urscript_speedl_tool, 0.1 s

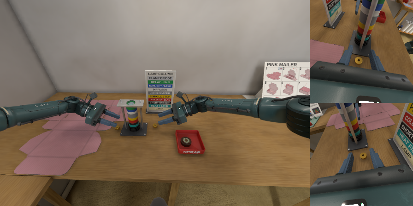R 31 390 435, -89 45 2, 3 0 100, 46. L -193 391 422, 89 46 -1, -2 1 -100, 47. Base. Camera 449, 0 56 83, 100 0 0

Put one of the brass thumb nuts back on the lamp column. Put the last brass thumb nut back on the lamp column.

speedl(in_tool([0.000, 0.000, 0.000, 0.00, 0.00, 0.00]), a=5) # right
rq_move(148) # right
speedl(in_tool([-0.035, -0.004, -0.083, 0.00, 0.00, 0.00]), a=5) # left
rq_move(152) # left
set_base([0.000, 0.000, 0.00])
